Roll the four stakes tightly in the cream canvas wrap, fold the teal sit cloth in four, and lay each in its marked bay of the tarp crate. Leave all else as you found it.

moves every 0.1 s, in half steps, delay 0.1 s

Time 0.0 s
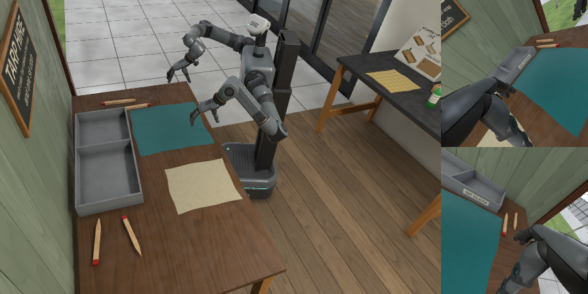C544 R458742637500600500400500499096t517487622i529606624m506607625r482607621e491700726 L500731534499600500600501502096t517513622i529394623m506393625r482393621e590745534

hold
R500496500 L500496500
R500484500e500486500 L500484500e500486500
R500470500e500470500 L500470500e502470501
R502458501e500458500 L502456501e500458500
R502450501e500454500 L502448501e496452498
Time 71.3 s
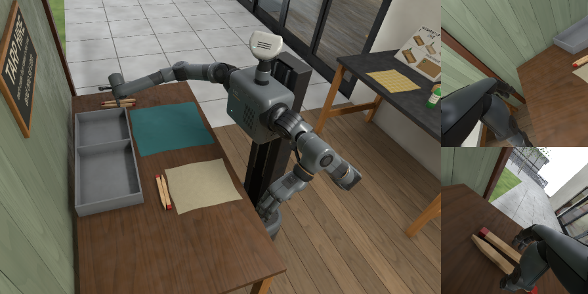C544 R367774625500600501471499596074t517502624i528592625m506592625r483592621e465714615 L562701393500600499584501554096t517513622i529394623m506393625r482393621e638714439

R500526504
R499522502
R500514500m500501500
R500508500
hold
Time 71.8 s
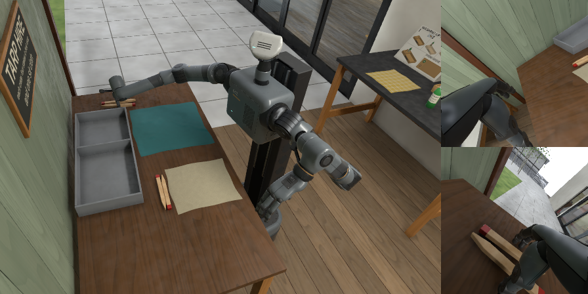C544 R367779627500600501471499596083t517497624i528596625m506596625r483596621e464717613 L562701393500600499584501554096t517513622i529394623m506393625r482393621e638714439

hold
hold
Rt500505500i500495500m500496500r500495500
R500498500500502500500
Rt500504500i500495500m500496500r500495500
Rt500504500i500495500m500495500r500495500
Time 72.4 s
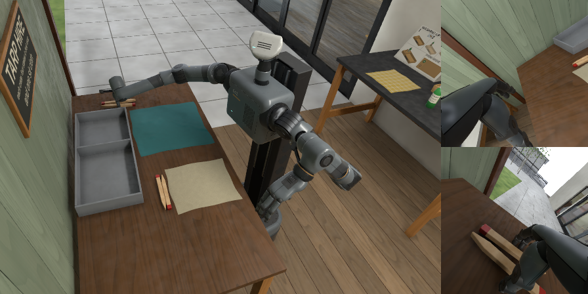C544 R367779627500600501471499596075t517501624i528591625m506593625r483592621e464717612 L562701393500600499584501554096t517513622i529394623m506393625r482393621e638714439

Rt500504500i500495500r500495500
Rt500504500i500495500m500495500r500495500
Rt500504500i500495500m500495500r500495500
Rt500504500i500495500m500495500r500495500
Rt500504500i500495500m500495500r500495500
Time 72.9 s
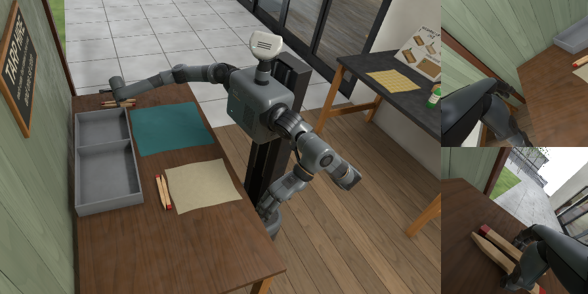C544 R367779627500600501472499596062t517506624i527584625m506586625r484584621e464717612 L562701393500600499584501554096t517513622i529394623m506393625r482393621e638714439

Rt500504500i500495500m500495500r500495500
Rt500504500i500495500m500495500r500495500
Rt500504500i500495500m500495500r500495500
Rt500504500i500495500m500494500r500495500
Rt500504500i500495500m500494500r500495500
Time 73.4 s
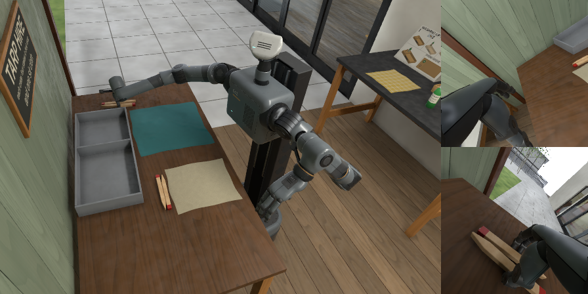C544 R367779627500600501472499596048t517512624i526576625m506578625r485577621e464717612 L562701393500600499584501554096t517513622i529394623m506393625r482393621e638714439

Rt500504500i500495500m500494500r500495500
Rt500505500i500495500m500494500r500495500
Rt500505500i500495500m500494500r500495500
Rt500505500i499495500m500494500r500495500
Rt500505500i500497500m500494500r500495500
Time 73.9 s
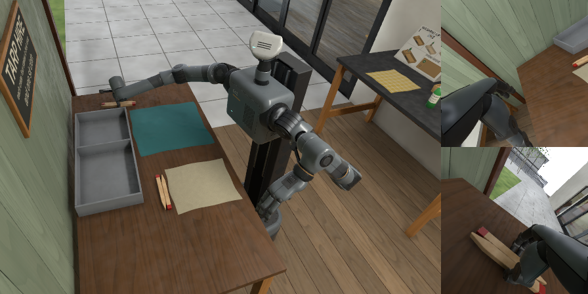C544 R367779627500600501472499596034t517518624i526569625m506569625r485569621e464717612 L562701393500600499584501554096t517513622i529394623m506393625r482393621e638714439

Rt500503499m500499499r501494500
Rt500508499i500497499m500499499r500496500
Rt501515497i500494498m500498498r500498499
Rt501518496i499492497m500496498r500497499
hold
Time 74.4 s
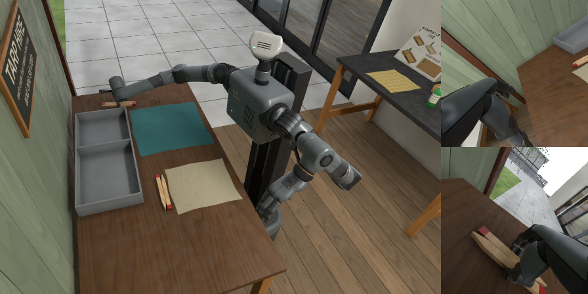C544 R367780627500600501471499596031t517519624i525568625m506567624r486565621e464717612 L562701393500600499584501554096t517513622i529394623m506393625r482393621e638714439

Rt501517497i499490498m500495499r500498499
hold
hold
hold
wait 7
R500488500
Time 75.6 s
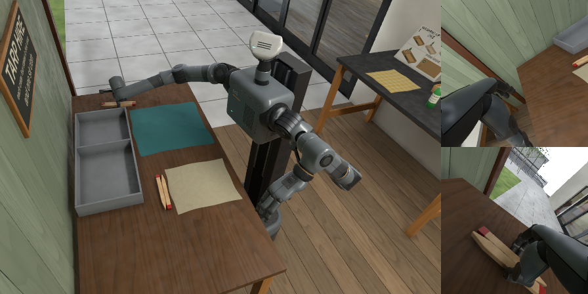C544 R367779627500600501472499596031t517520624i525568625m506567625r486565621e464717612 L562701393500600499584501554096t517513622i529394623m506393625r482393621e638714439

R501474498
R504452497
R507436492
R513424477e507464529
R524426456500498500500
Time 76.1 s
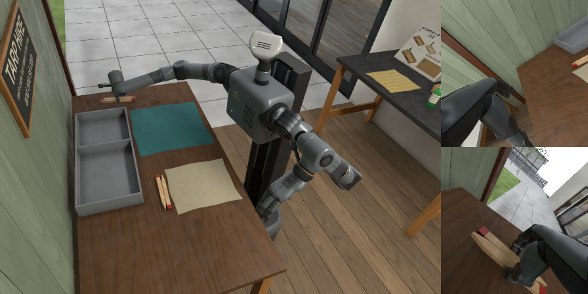C544 R367768625499600501472499596031t517520624i525568625m506567625r486565621e465713616 L562701393500600499584501554096t517513622i529394623m506393625r482393621e638714439

R538436432501492498500
R548452412499486497500
R555472400498478499500
R559486393498470499500e519488524
R561496390499468497500e514488517
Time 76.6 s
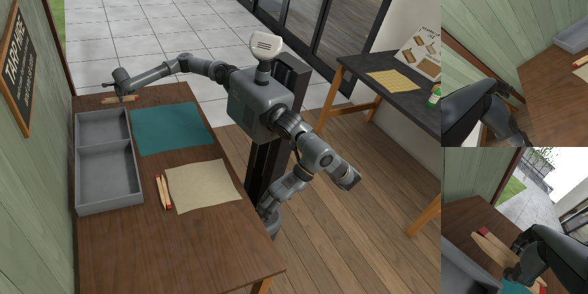C544 R379755603499600501459498591031t517520624i525568625m506567625r486565621e469706624 L562701393500600499584501554096t517513622i529394623m506393625r482393621e638714439

R562498388499466497500t500517497
R562500388498466499500
R561500385498466499500
R560500387498466499500
R560498387498464499500
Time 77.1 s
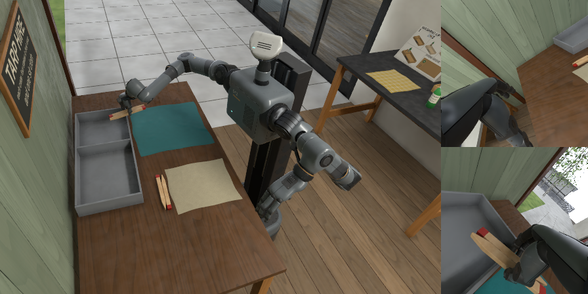C544 R396755573499600501433498574031t516520624i525568625m506567625r486566621e471707626 L562701393500600499584501554096t517513622i529394623m506393625r482393621e638714439

R562498388498466499500e483522472
R563498386499466497500t502517497e478522465
R563498386500466500500e476526457
R563498386500464500500e475530450
R562498388498466499500e476530444
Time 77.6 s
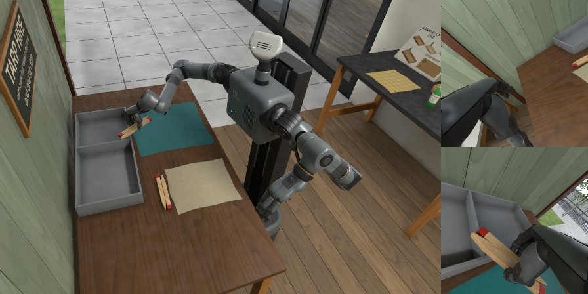C544 R413755543499600501413499549031t517520624i525568625m506567625r486566621e466713617 L562701393500600499584501554096t517513622i529394623m506393625r482393621e638714439

R562498388498466499500t501518496e476528436
R562498388498466499500e476524432
R561498390501464498500
R560498391500466500500
R561498390498466499500
